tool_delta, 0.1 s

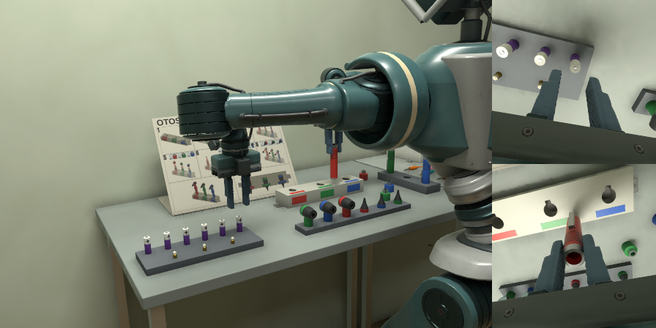R 250 298 1311, 1 100 0, 89 -1 45, 22. L -36 354 1030, 0 100 0, 89 0 45, 30. Base. Camera 1248, -1 24 97, 100 5 0

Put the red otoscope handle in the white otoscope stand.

R508448497500500500494 B500500500
